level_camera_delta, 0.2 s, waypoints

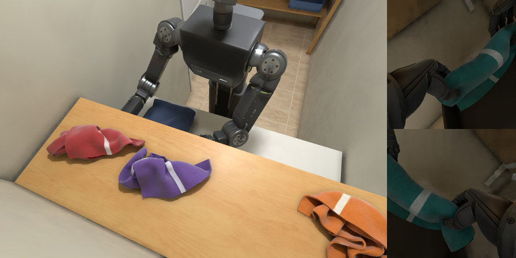R -423 842 223, -10 89 -45, -37 -45 -81, 21, tips 13 21 105, 18 55 106, 4 53 105, -11 48 103, -23 49 92. L -265 841 160, -34 89 -31, 52 45 73, 23, tips 14 -22 105, 17 -58 106, 3 -57 105, -11 -52 103, -23 -53 92. Base. Camera 1009, -5 89 46, 100 6 0

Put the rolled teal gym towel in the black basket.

R499533500500500500485t500503500i500498500m500498499r500499500 L500533499500500500497t499498500i500502500r500500500 B500500500
